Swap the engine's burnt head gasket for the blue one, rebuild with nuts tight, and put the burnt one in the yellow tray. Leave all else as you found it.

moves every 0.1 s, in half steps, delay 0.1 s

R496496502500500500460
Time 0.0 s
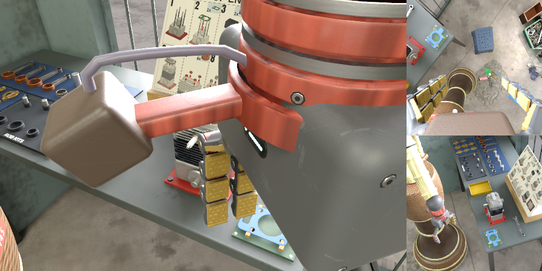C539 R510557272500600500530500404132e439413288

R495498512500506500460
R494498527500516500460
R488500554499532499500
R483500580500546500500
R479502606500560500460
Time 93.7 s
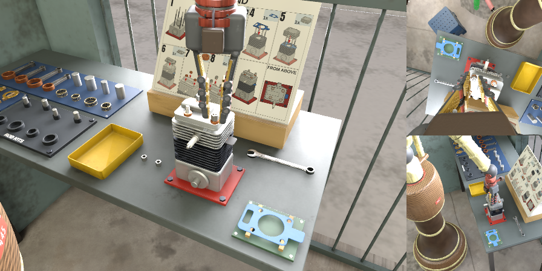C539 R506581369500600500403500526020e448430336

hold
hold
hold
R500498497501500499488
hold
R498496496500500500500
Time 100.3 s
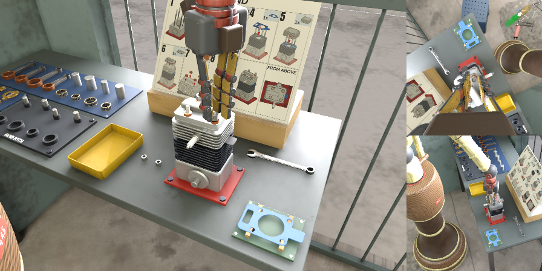C539 R506581369500600500412500452020e448430336

R497496497500626500500
R498498496500600500500
R500498497500554500500
hold
hold
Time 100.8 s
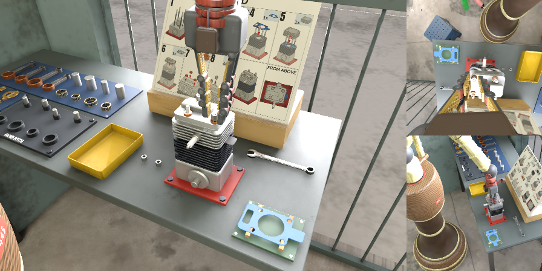C539 R506581369500600500408500539020e448430336

hold
R497496497501500499488
hold
R497496497500500500500
hold
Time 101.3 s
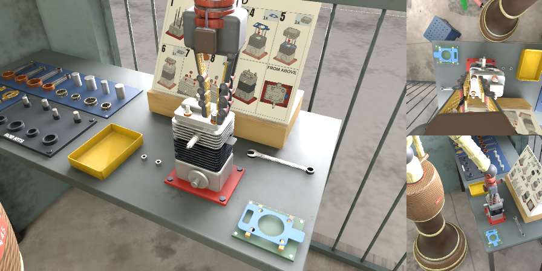C539 R506581369500600500408500539020e448430336

hold
hold
hold
hold
R497496497500500500495
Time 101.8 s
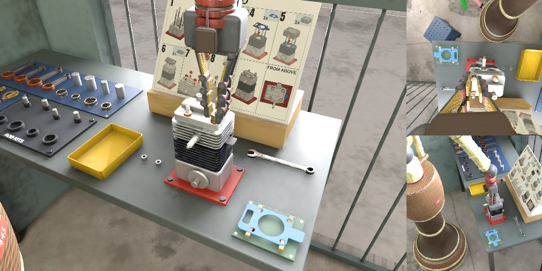C539 R506581369500600500408500539012e448430336

R497496497500500500504
R497496497500474500500
R498496496500428500500
R498496496500390500500
R498496496500376500500
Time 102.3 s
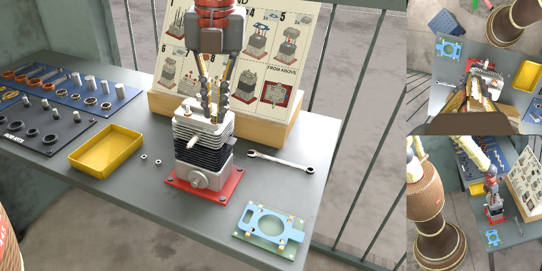C539 R506581369501600500400501509011e448430336

R498496496500374500500
R500496497499374501500
R499496499499372501500
R499496499500372500500
R497496497500374500500
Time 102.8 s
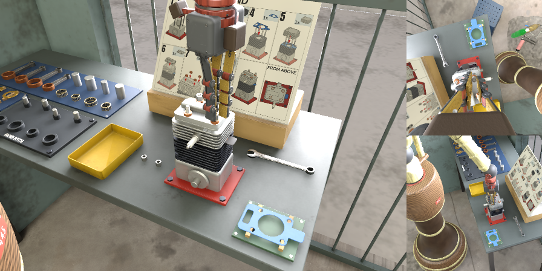C539 R506581369500600500455500411011e448430336

R497496497500374500500
R497496497500374500500
R497496497500374500500
R497496497500374500500
R497496497500374500500
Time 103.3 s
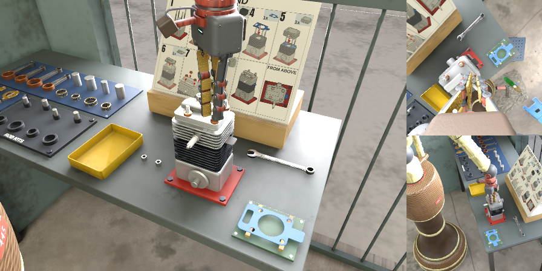C539 R506581369500600500558500419011e448430336

R497496497500374500500
R497496497500372500500
R497496497499372499500
R497496497499374499500
R497496497499374499500
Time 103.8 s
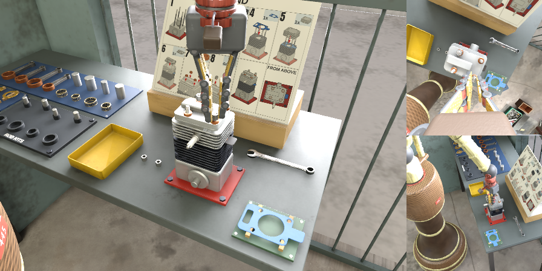C539 R506581369500600500600500504011e448430336

R497496497499374501500
R497496497499374501500
R496496496500374500500
R496496496500374500500
R496496496500374500500
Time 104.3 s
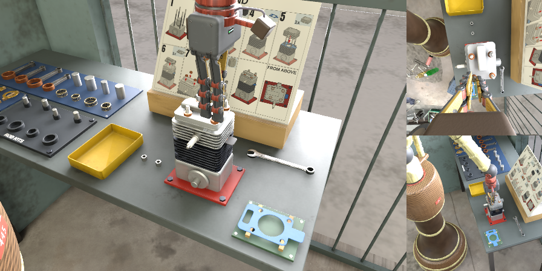C539 R506581369500600500533500594011e448430336

R498496496500400500510
R498496496500446500509
hold
R498496496500498500500
hold
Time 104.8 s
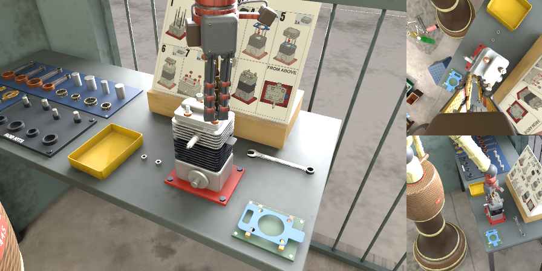C539 R506581369500600500488500599016e448430336

hold
R499496499500526500500
R499496499500572500500
R499496499500610500500
R498498496500626500500
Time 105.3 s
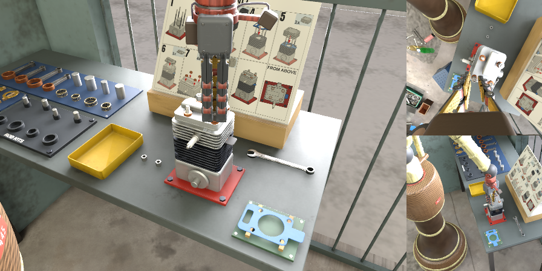C539 R506581369500600500518500598020e448430336

R498498496500626500500
R498498496500626500500
R499496499500626500500
R499496499500626500500
R499496499500626500500
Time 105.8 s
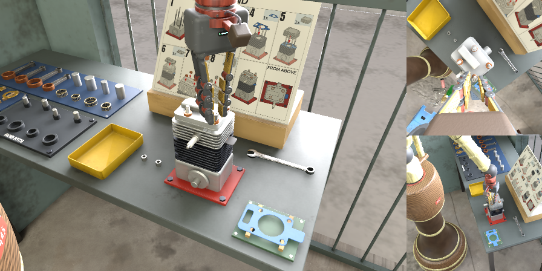C539 R506581369500600500596500529020e448430336

R498496496501626499500
R498496496501628499500
R498498496500628500500
R499498499501626501500
R499498499500626500500
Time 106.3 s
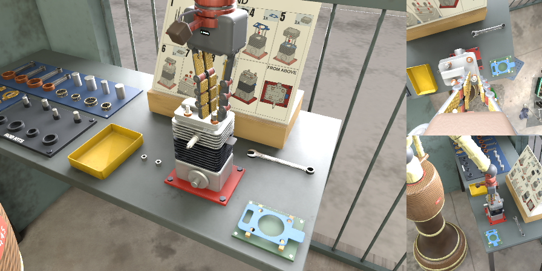C539 R506581369500600500570500428020e448430336

R497496497500626500500
R497496497500626500500
R498496496501626499500
R500496497501626499500
R500496497501626501500
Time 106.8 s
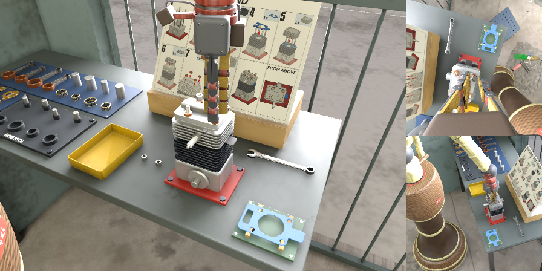C539 R506581369501600500469500405020e448430336

R499496499501626501500
R497498497500626500500
R497498497500626500500
R497498497500626500500
R500496497501628499500
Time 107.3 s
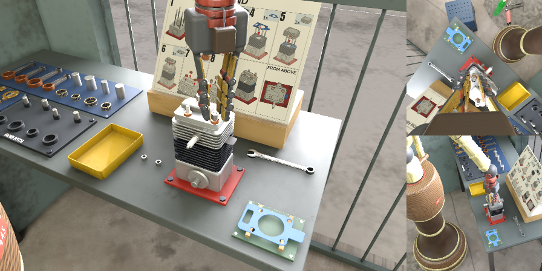C539 R506581369500600500401500483020e448430336

R499496499501600499500
R497496497500554500500
hold
hold
hold
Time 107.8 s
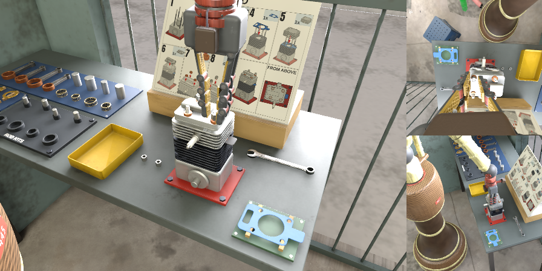C539 R506581369500600500408500539020e448430336

R500496497501500499488
hold
R498496496500500500500
hold
hold
R499498499
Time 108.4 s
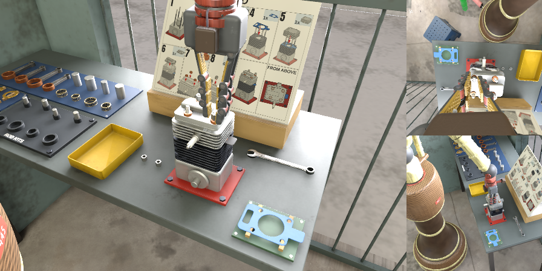C539 R506581369500600500408500539014e448430336

hold
R499498499500500500495
R499498499500500500504
hold
R499498499501474499500
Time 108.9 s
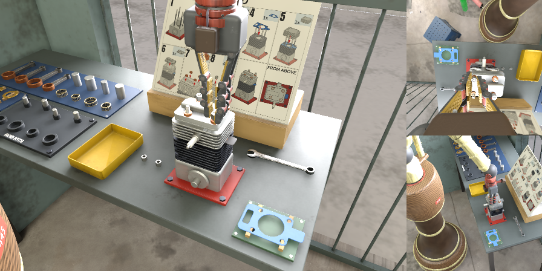C539 R506581369500600499408500539012e448430336

R499498499500428500500
R499496499500390500500
R499496499501374501500
R499496499501372501500
R497496497500372500500
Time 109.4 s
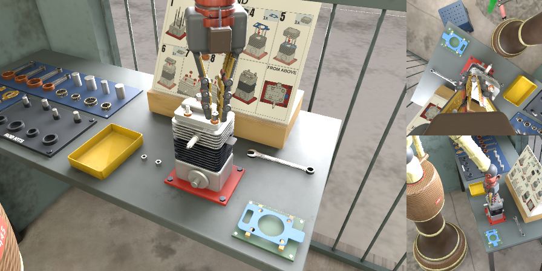C539 R506581369500600499403500478012e448430336

R496496499500372500500
R496496499500372500500
R496496499501372501500
R497496497499374501500
R497496497499374501500
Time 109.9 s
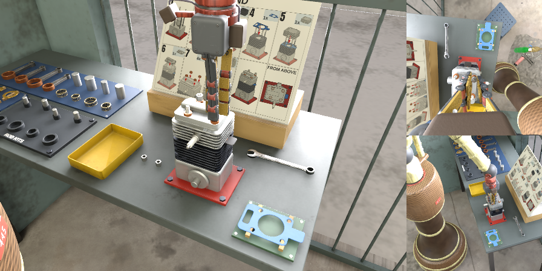C539 R507581369501600500475500403012e448430336

R496496496500372500500
R496496496500372500500
R496496496499374501500
R496496496499374501500
R496496496499372501500
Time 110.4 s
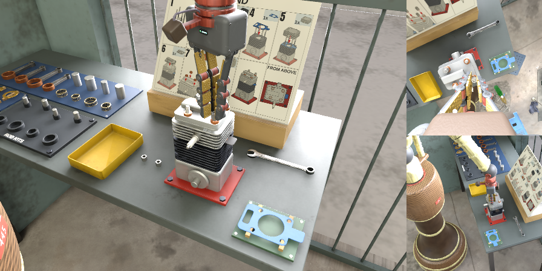C539 R507581369501600500574500433012e448430336

R496496496500372500500
R497496494500374500500
R497496494500374500500
R497496494499374499500
R498496496499372499500
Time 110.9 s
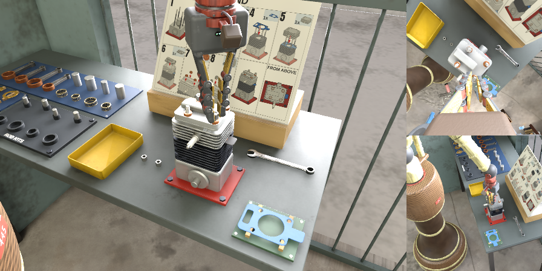C539 R506581369500600501594500535012e448430336

R498496496499372499500
R498496496500374500500
R498496496500374500500
R498496496500400500510
R500496497499446499508
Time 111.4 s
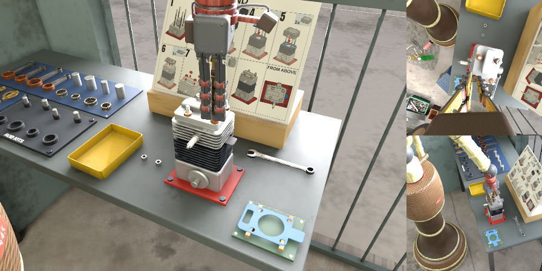C539 R506581369500600500512500599012e448430336

hold
R500496497500498500500
hold
hold
R497498497
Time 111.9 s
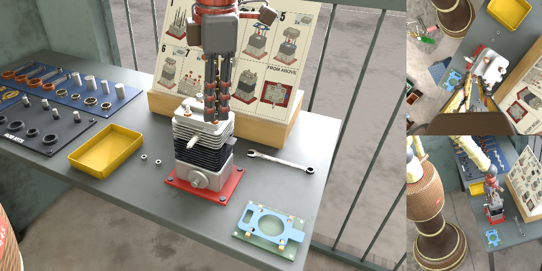C539 R506581369500600500488500599020e448430336

hold
R497496497500526500500
R499496499500572500500
R500496497500610500500
R500498497500624500500
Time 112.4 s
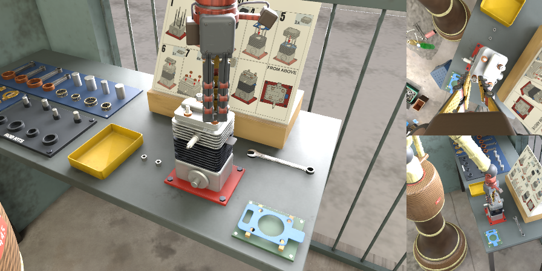C539 R506581369500600500508500600020e448430336

R498498496500626500500
R497498497500626500500
R497496497500628500500
R499496499500628500500
R500496497500626500500
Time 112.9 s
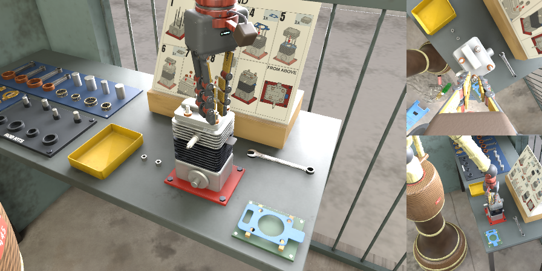C539 R506581369500600500592500539020e448430336

R500498497500626500500
R498496496500626500500
R497496497500626500500
R497496497500626500500
R499498499500626500500
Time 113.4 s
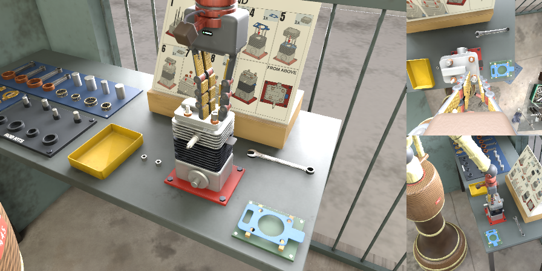C539 R506581369500600500577500437020e448430336

R500498497500626500500
R500496497500626500500
R498496496501626499500
R497496497501626499500
R497498497500628500500
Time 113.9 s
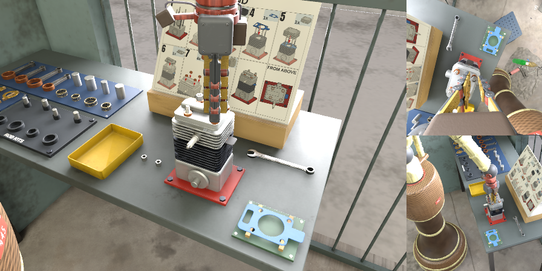C539 R506581369500600500480500402020e448430336

R499496499500628500500
R499498499500626500500
R497496497501626499500
R498498496501626499500
R498496496501626499500
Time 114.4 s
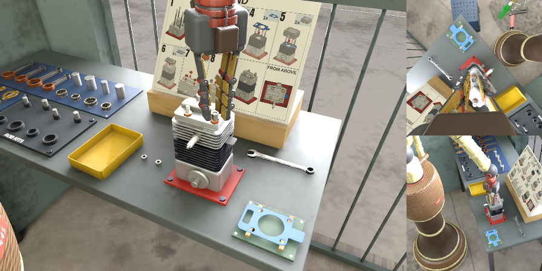C539 R506581369500600500404500473020e448430336

R498496496501600501500
R499496499501554501500
R499498499500516500500
hold
R497496497
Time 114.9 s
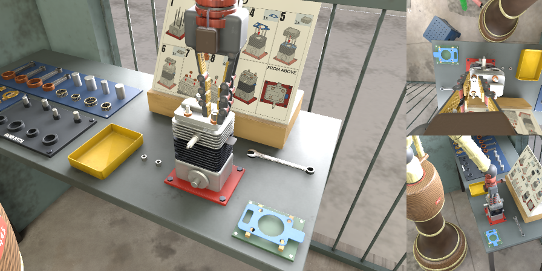C539 R506581369500600500408500539020e448430336

hold
hold
R500496497500500500488
hold
hold
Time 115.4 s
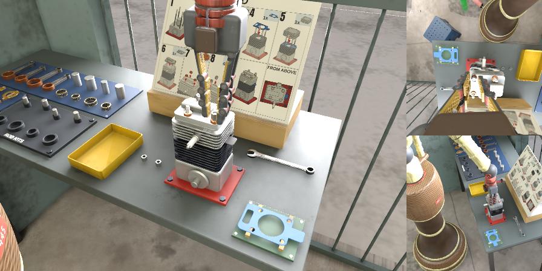C539 R506581369500600500408500539020e448430336

R497498497
hold
hold
hold
hold
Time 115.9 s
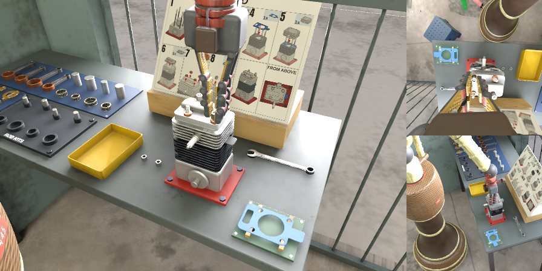C539 R506581369500600500408500539012e448430336

R498496496500474500500
R498496496500428500500
R498496496500390500500
R498496496500376500500
R498496496500374500500
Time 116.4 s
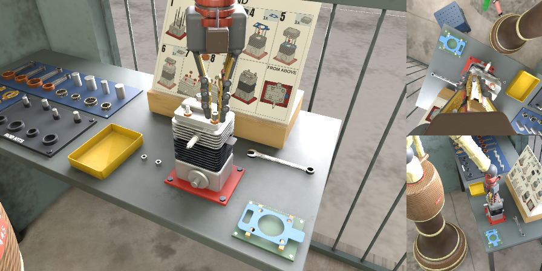C539 R506581369500600500401500487011e448430336

R498496496500374500500
R500496497500374500500
R499496499500374500500
R499496499500374500500
R499496499500374500500
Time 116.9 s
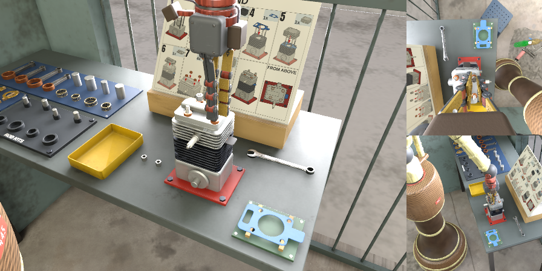C539 R506581369500600500475500403011e448430336

R497496497500374500500
R497496497500372500500
R497496497500372500500
R497496497499374499500
R497496497500374500500
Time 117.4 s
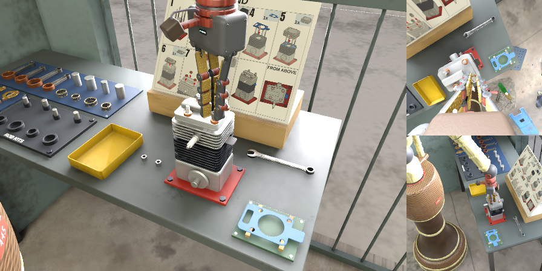C539 R506581369500600500575500433011e448430336

R497496497500374500500
R497496497500374500500
R497496497500374500500
R497496497500374500500
R497496497500374500500
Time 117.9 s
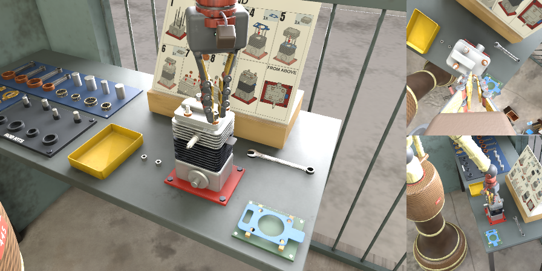C539 R506581369500600500597500525011e448430336

R497496497499372499500
R496496496500372500500
R497496497500374500500
R498496496500374500500
R498496496500400500500
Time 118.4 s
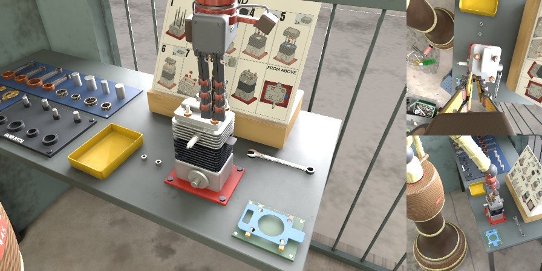C539 R506581369500600500522500597011e448430336

R498494496500446500500
R498492496
hold
hold
hold
R497488497
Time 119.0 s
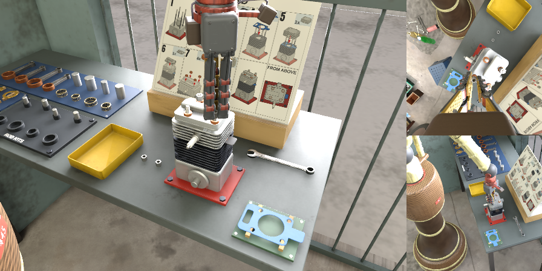C539 R506580369500600500488500599011e448429336

R497478497500502500500
R496468499500512500500
R489464500500524500500
R471470508500538500500
R445480515500550500500
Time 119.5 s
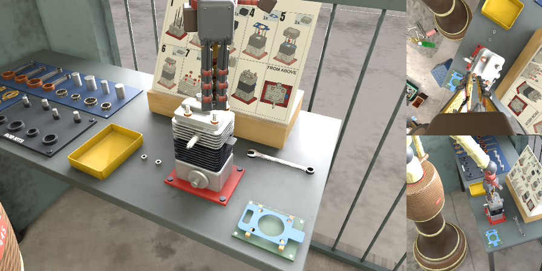C539 R505575369500600500499500600011e445426334

R416490526500564500500
R395494534500576500500
R383496539501584501500
R377498539501588501500
R380500539501590501500
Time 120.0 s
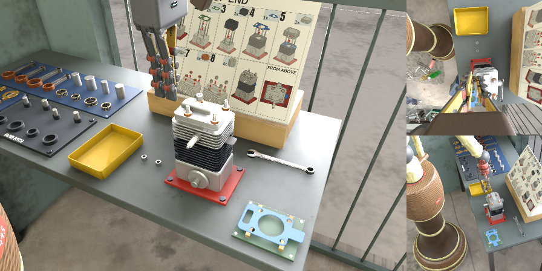C539 R482573378501600500557500582011e433421337

R383508536503592503500
R405530529503592503500
R430556520503592503500
R461588510502592504500
R485608505501590501500
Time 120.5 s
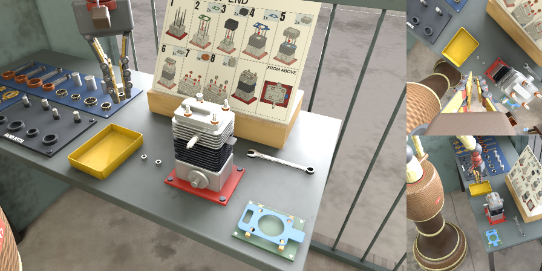C539 R458581385501600499598499518011e423421344

R496616499501584501500
R499606499501574499500
R497584494501556499500
R497568494501536499500
R498572496503518500500
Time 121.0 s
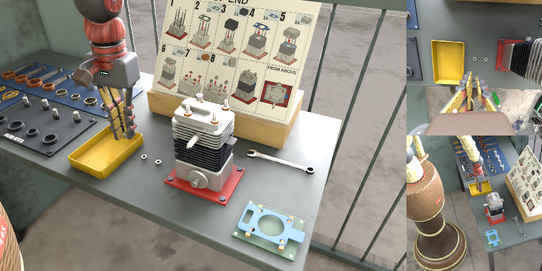C539 R457607386500600499591500458011e432438357

R500584497
R501586496
R501574499
R500552497
R498532496
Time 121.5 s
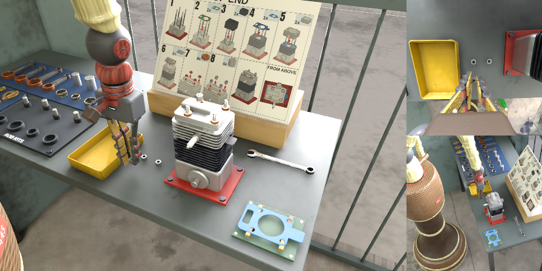C539 R457627386499600499588501453011e439455364

R498514496
hold
hold
hold
hold
hold
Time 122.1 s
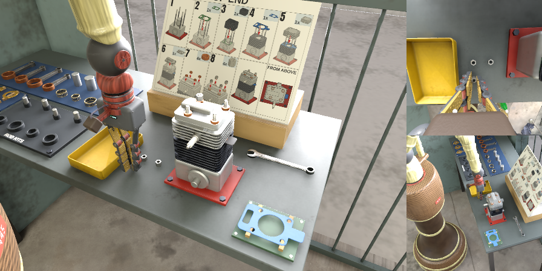C539 R457630386499600500588500453011e440459366

R499500499
R499504499
R499506499
R499506499
R499504499501500499500
R500504497
